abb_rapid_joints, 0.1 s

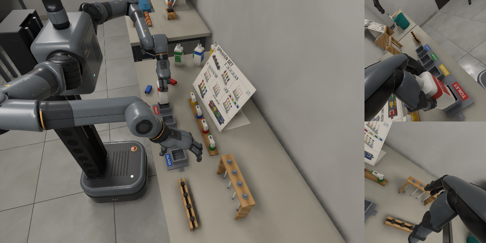R joints 83 127 -92 128 90 -42 22, 470 -468 1083, -1 0 -100, 100 0 -1, 96, tips 17 -13 122, 29 106 123, 6 107 125, -18 107 121. L joints 53 69 -67 135 78 -48 -7, 413 44 941, -1 2 -100, -14 99 2, 49, tips 17 -12 124, 26 -77 125, 6 -77 125, -13 -42 57. Torso joints 685. Base. Camera 444 -873 1720, 5 64 -76, 100 -8 0
T_ROB_R: MoveAbsJ [83.2,127.5,-92.4,128.2,89.8,-41.9,22.1], vmax, fine, tool0;
T_ROB_R: g_MoveTo 96.0;
T_ROB_R: Set_thumb [16.8,-12.7,121.9];
T_ROB_R: Set_index [29.1,106.0,123.5];
T_ROB_R: Set_middle [5.6,107.0,124.6];
T_ROB_R: Set_ring [-18.0,106.8,121.1];
T_ROB_L: MoveAbsJ [52.7,68.8,-67.0,134.7,77.7,-47.7,-7.2], vmax, fine, tool0;
T_ROB_L: g_MoveTo 48.8;
T_ROB_L: Set_thumb [16.7,-11.8,123.6];
T_ROB_L: Set_index [26.3,-77.1,124.8];
T_ROB_L: Set_middle [5.6,-77.1,124.6];
T_ROB_L: Set_ring [-13.5,-42.2,57.1];
Set_torso [685.3];
Set_base [0.0,0.0,0.0];

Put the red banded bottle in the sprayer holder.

T_ROB_R: MoveAbsJ [83.2,127.5,-92.4,128.2,89.9,-41.8,22.0], vmax, fine, tool0;
T_ROB_R: Set_index [29.1,105.9,123.5];
T_ROB_L: MoveAbsJ [51.3,67.9,-68.0,134.5,73.5,-46.5,-4.5], vmax, fine, tool0;
T_ROB_L: g_MoveTo 34.4;
T_ROB_L: Set_thumb [19.9,-43.7,116.6];
T_ROB_L: Set_index [25.3,-60.6,121.8];
T_ROB_L: Set_middle [5.6,-61.7,120.5];
T_ROB_L: Set_ring [-13.3,-41.8,57.3];
